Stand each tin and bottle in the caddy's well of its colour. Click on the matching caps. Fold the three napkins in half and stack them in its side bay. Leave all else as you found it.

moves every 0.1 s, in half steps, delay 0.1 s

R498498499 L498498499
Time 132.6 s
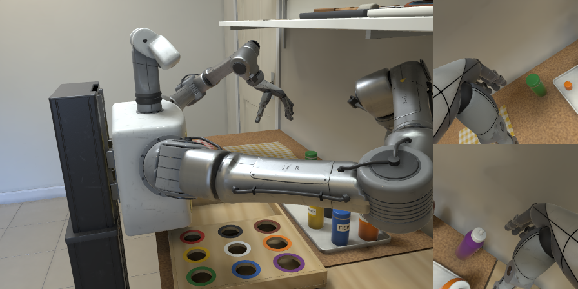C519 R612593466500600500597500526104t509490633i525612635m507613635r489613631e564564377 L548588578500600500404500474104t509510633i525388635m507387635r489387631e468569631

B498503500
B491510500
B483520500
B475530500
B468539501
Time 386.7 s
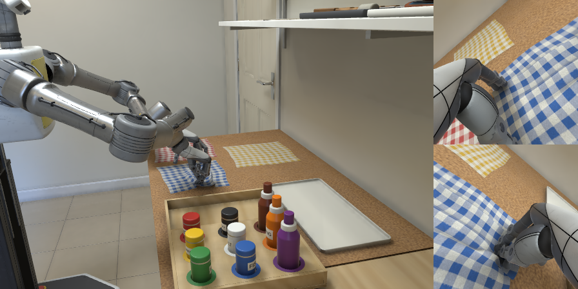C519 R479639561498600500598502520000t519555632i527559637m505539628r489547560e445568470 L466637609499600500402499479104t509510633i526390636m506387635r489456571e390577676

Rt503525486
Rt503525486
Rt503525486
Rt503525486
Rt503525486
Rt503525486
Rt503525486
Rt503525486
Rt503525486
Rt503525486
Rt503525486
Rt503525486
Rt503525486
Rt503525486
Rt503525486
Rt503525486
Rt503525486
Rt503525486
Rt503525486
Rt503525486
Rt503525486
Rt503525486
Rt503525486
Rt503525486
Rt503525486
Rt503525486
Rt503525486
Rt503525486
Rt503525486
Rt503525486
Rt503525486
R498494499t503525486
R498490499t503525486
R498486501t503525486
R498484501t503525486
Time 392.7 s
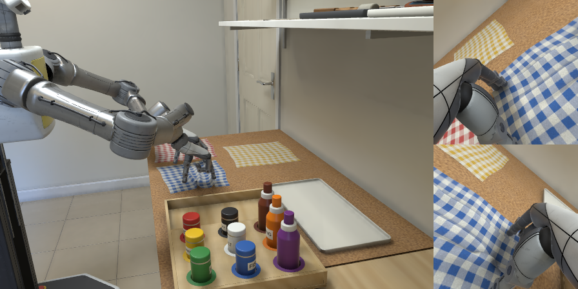C519 R478636561499600500598501520059t510499635i516602637m506547579r489544570e445566470 L466637609499600500402499479104t509510633i526390636m506387635r489456571e390577676

Rt500498498i500501498r500500501
R496498501t500502499i500497499
R496498501501500498500t501504500i500496500
Rt501505500i500494500
R496498499t501506500
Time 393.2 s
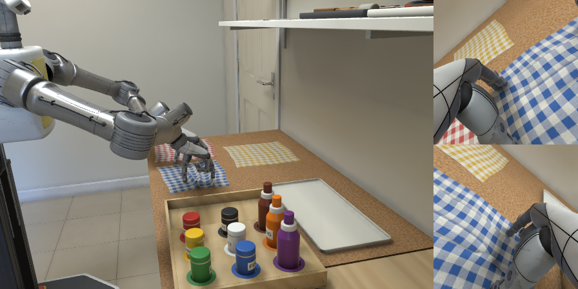C519 R478636562500600500598500520057t510501634i516601635m506547580r489543571e445566470 L466637609499600500402499479104t509510633i526390636m506387635r489456571e390577676

Rt501505500i500495500
R496498501499500498500t500502500i500498500
Rt500510500i500489500m500500498r500500499
R496498501t500501500i500499500m501500500r500500501
R496498499499500498500t501503500i500497500r500500501
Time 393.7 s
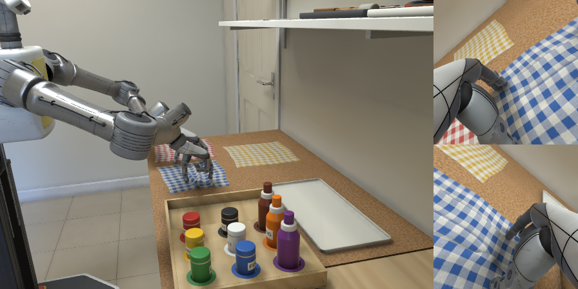C519 R478636562501600500598499520042t512510634i516590635m506547579r489543571e445567470 L466637609499600500402499479104t509510633i526390636m506387635r489456571e390577676

Rt501503500i500499500m500500501
R496498501t501509500i501489500m500500499r500500498
Rt500499500i500499500m499500500r500500499
Rt500500501i500499500
R498500501501500498500t500501500i499498500r500500501
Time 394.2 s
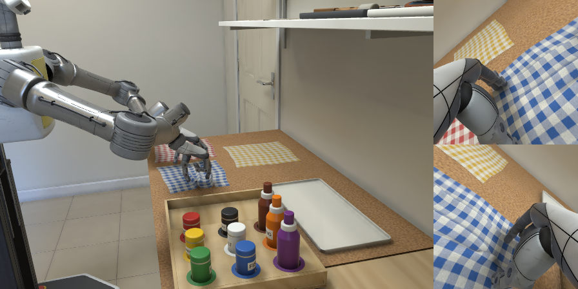C519 R477636562502600500598498520037t512513634i517586635m506547580r489543571e445567470 L466637609499600500402499479104t509510633i526390636m506387635r489456571e390577676

R496502501t501507500
R496502499t501508500i500495500
R498502499t501509500i500495500
Rt500502500i500495500
R498502501t500502500i500495500
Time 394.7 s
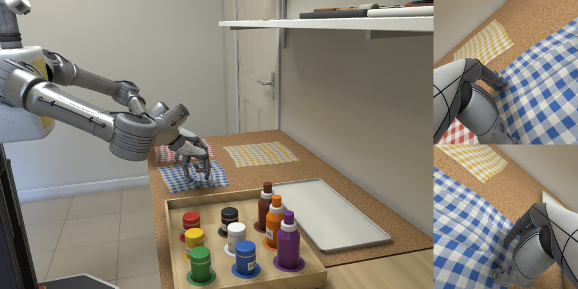C519 R477636562503600501598497520026t514522634i516581636m506547580r489543571e445567470 L466637609499600500402499479104t509510633i526390636m506387635r489456571e390577676

R498502501t501503500i500495500
R498504499i500496500
R498504499
R498506499t501509498i501490498m501500498r500500498
R498508501t500501500i500499500m501500500r500500499
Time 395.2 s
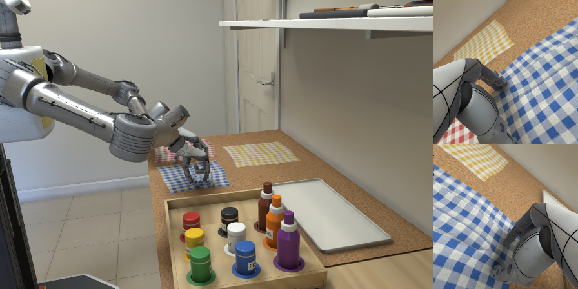C519 R477638562503600501598497520020t514525634i517575636m506547580r489543571e445568470 L466637609499600500402499479104t509510633i526390636m506387635r489456571e390577676

R498506501t500501500i500498500
Rt500497501i499504501r500500501
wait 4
R498500501
hold
R498500499
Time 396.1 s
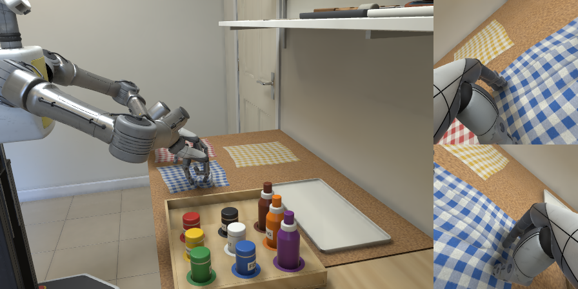C519 R477639562503600501598497520018t515527634i516574636m507547580r489543571e445569471 L466637609499600500402499479104t509510633i526390636m506387635r489456571e390577676

R498500499
hold
R498500501
hold
R498500501
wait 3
R498502501
hold
hold
R498504501
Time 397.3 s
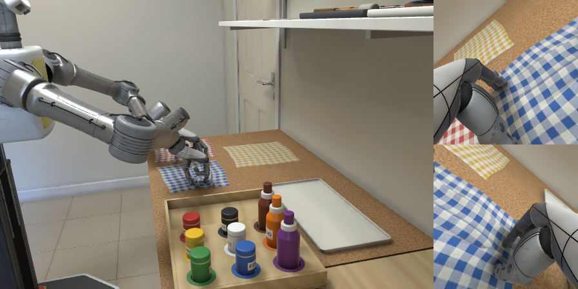C519 R477639562502600501598498521018t515527634i516574636m507547580r489543571e445569471 L466637609499600500402499479104t509510633i526390636m506387635r489456571e390577676

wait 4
Rt500502500i500499500
R496502499
Rt500501500
R496504499t500505499i500494499
R494504500t500501500i500498500
R494504500i500498500
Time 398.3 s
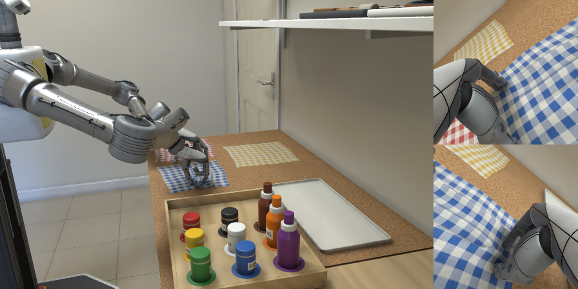C519 R477640562502600501598498521014t515529634i517571635m507547580r489543571e444569470 L466637609499600500402499479104t509510633i526390636m506387635r489456571e390577676

R494504500t501508498i501492498m500500499r500500499
Rt502519495i503481494m500500497r500500497
R494502500t502520494i503481493m500500496
Rt502525491i503479491r500500497
R496500499t501515495i502487495m500500497r500500497
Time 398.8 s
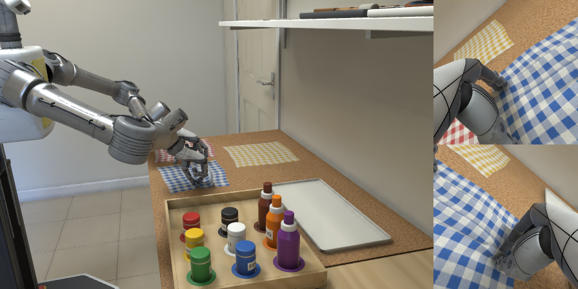C519 R476640562502600501598498521000t517542631i519557631m507547577r489544568e444569470 L466637609499600500402499479104t509510633i526390636m506387635r489456571e390577676

Rt500514495m500500497r500500497
Rt500512496i499489496m500500497r500500497
R498502499t500507498i500493498m500500497r500501497
Rt499503500i500497500m500500497r500501497
Rt499501500i500499500m500500497r500501497
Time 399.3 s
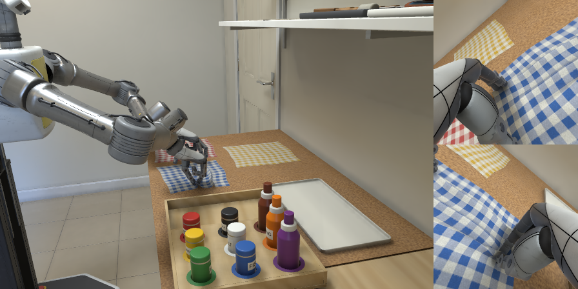C519 R475640562503600501598497520000t517542632i518557633m507547572r489544563e444570470 L466637609499600500402499479104t509510633i526390636m506387635r489456571e390577676

Rt499499501i500500501m500501497r500501498
Rt499499501m500501499r500501500
Rt499497501i500501500m500501501r500500502
Rt499497501i499502500m500500503r500500503
Ri499502501m499499504r500499503
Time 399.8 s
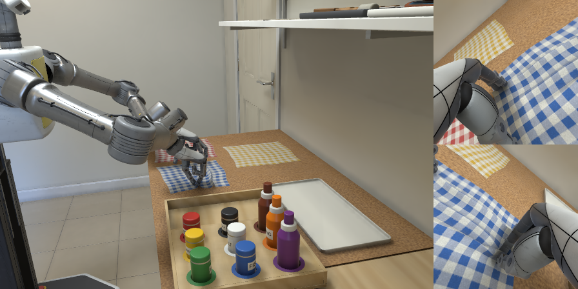C519 R475640562503600501598497520000t517542632i518559634m507548570r489545563e444569470 L466637609499600500402499479104t509510633i526390636m506387635r489456571e390577676

Rt499496501m499499504r500499503
Rt500504499i501494498m500500503r500499503
Rt501515495i503484493m500500501r500500501
R498502499t502525489i505474487m500501498r500501498
Rt502525488m500500497
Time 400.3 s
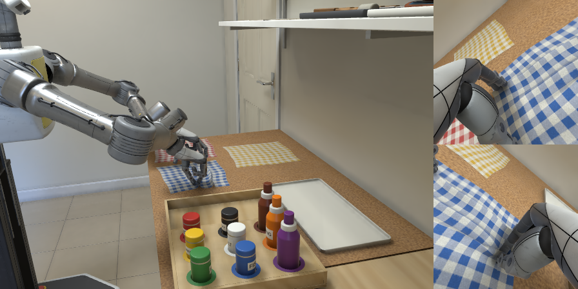C519 R475640562503600501598497520000t517543632i518558634m507547574r489544566e444570470 L466637609499600500402499479104t509510633i526390636m506387635r489456571e390577676

Rt502525488i505474486m500500497r500501497
R498504501t503526488i505474486m500500497r500501497
Rt503526488m500500497
R498504499t503527488m500501497r500501498
Rt503526488r500501498
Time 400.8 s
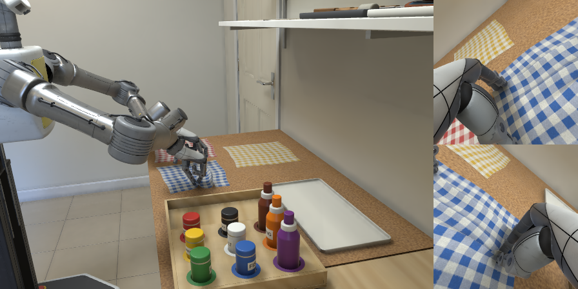C519 R475640562503600501598497521000t517543632i518558634m507548570r489546562e444569470 L466637609499600500402499479104t509510633i526390636m506387635r489456571e390577676

Rt503527487
Rt503527487i505473486
Rt503527487
Rt503527487
Rt503527487
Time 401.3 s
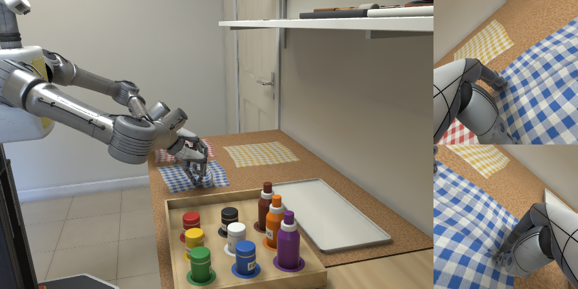C519 R476640562503600501598497520000t518544632i518558634m507549568r489547560e444569470 L466637609499600500402499479104t509510633i526390636m506387635r489456571e390577676

Rt503527487
Rt503527487i505472485
Rt502526488
Rt503526488
Rt503526488
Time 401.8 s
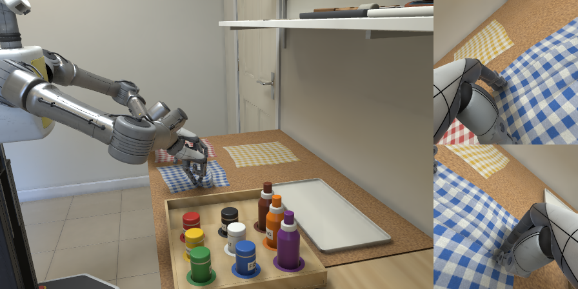C519 R476640562503600501598497520000t518544632i518559635m507549568r489547560e444569470 L466637609499600500402499479104t509510633i526390636m506387635r489456571e390577676

Rt503526488
Rt503527487i506471485
Rt503527487
Rt503527487
R497504497498500501500t503527487
Rt503527487
Rt503527487
Rt503527487
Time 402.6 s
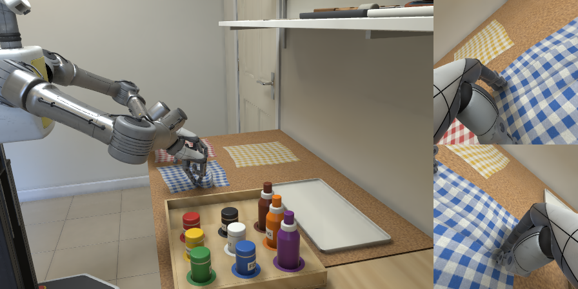C519 R476640562503600501598497521000t518545633i518559635m507549568r489547560e444569470 L466637609499600500402499479104t509510633i526390636m506387635r489456571e390577676

Rt503527487
Rt503527487
Rt503527487
Rt503527487
Rt503527487
Rt503527487
R498498499500500500500t503527487
R498500499t503527487
Rt503527487
R498498499t503527487
R498498499498500501500t503527487i506470484
Rt503527487
Rt503527487
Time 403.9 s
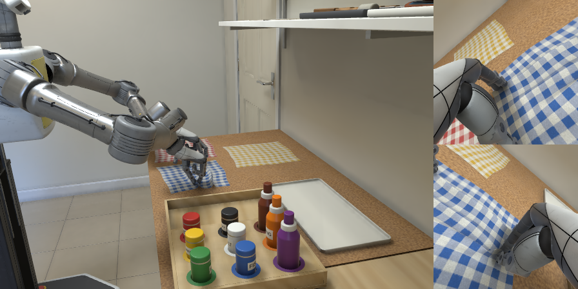C519 R475640562503600500598497521000t518544633i518559635m507549568r489547560e444569470 L466637609499600500402499479104t509510633i526390636m506387635r489456571e390577676

Rt503527487
Rt503527487
Rt503527487 Li499498499m500501500
Rt503527487 Li497498499m499515499
Rt503527487 Li494497499m499542488
Rt503527487 Li493496498m500558463
Rt503527487 Li494497498m501546450
Rt503527487 Lm502522461
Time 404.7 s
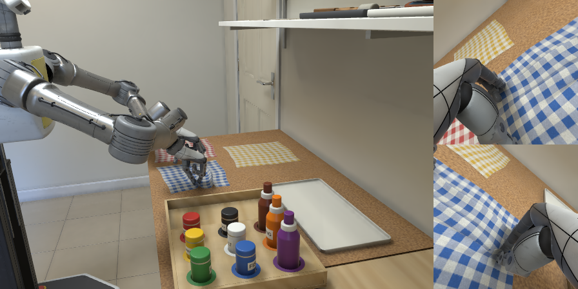C519 R475640562503600500598497521000t518544633i518559635m507549568r489547560e444569470 L466637609499600500402499479083t509510633i520390635m505431621r489456571e390577676

Rt503527487
Rt503527487 Lm500501494
Rt503527487
Rt503527487 Lt501496501i500499500
Rt503527487 Lt500492502i500503501m500500499
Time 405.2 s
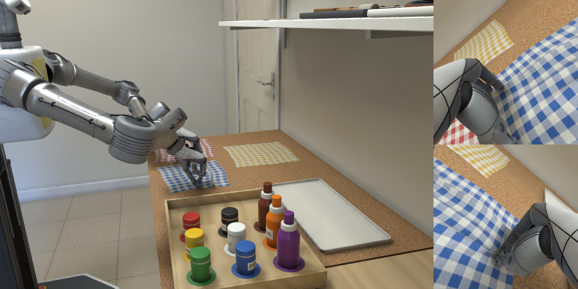C519 R475640562503600500598497521000t518544633i518559635m507549568r489547560e444569470 L466637609499600500402499479071t509510633i516393636m507453581r489456571e390577676

Rt503527487 Lt500498500i500498499
Rt503527487 L496498499t501497500i500501500
Rt503527487 L496498499499500498500t501498499i500500499
Rt503527487 Lt501496500
Rt503527487 L496498501501500498500t501496500i500500498
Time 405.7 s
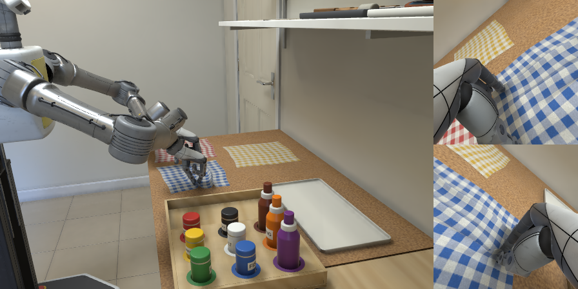C519 R475640562503600500598497521000t518544633i518559635m507549568r489547560e444569470 L466637609499600499402499479061t510503634i517398637m507453580r489456571e389577676

Rt503527487 Lt501495500i500502498
Rt503527487 Lt500491501i500502500m500500499r500500499
Rt503527487 Lt500500499i500496499m500500501r501500500
Rt503527487 L496500499t500499500i499500500
Rt503527487 L496500499499500498500t501498500i500504499m500500501r500500501
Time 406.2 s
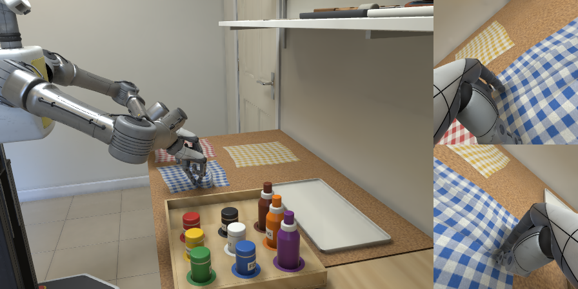C519 R475640562503600500598497521000t518544633i518559635m507549568r489547560e444569470 L466637609500600500402500479055t511496634i517398636m507453580r489456571e389577677

Rt503527487 Lt501495500i500509499
Rt503527487 Li500509500
Rt503527487 L498498499t501496500i500504500
Rt503527487 L496498499t501496500i500505500
Rt503527487 L496498499501500498500t501496500i500505500
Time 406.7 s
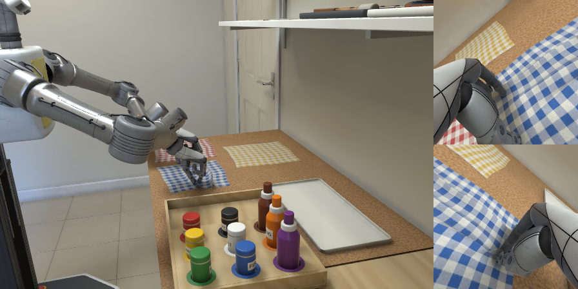C519 R475640562503600500598497521000t518544633i518559635m507549568r489547560e444569470 L465637609501600500402501479043t512490634i516409635m507453581r489456572e388578677

Rt503527487 Lt501496500i500505500
Rt503527487 Lt501497500i500505500
Rt503527487 L496498499t501497500i500505500
Rt503527487 Lt501495500i500505500
Rt503527487 Lt501493500i500504500
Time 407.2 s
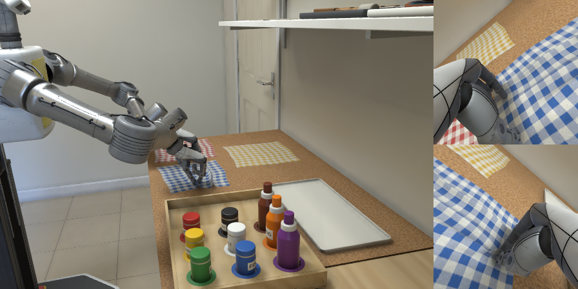C519 R475640562503600500598497521000t518544633i518559635m507549568r489547560e444569470 L465637609502600500402502479035t513486634i516416635m507453581r489456572e388578677

Rt503527487 Lt500494500i501509499m500500498r500500499
Rt503527487 Lt500503500i500501500m500500499r500501500
Rt503527487 Lt500501500i499500500r500501500
Rt503527487 Lt500498500m500500501r500500501
Rt503527487 Lt501491499i501509499m500500499r500499499
